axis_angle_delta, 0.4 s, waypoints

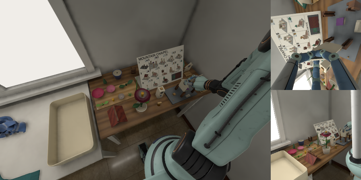R 353 -306 179, 75 10 -66, -59 56 -58, 0, tips 0 -7 145, 6 1 144, -8 7 146. Base. Camera 38 189 763, 52 -17 -84, -31 -95 0

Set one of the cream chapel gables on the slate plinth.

position: 0.0 0.0 -2.0; gripper: 2.0; thumb: 0.0 1.8 -1.2; index: -2.4 -1.0 -1.9; middle: 2.8 -1.7 -2.2
base: 0.0 0.0 0.0
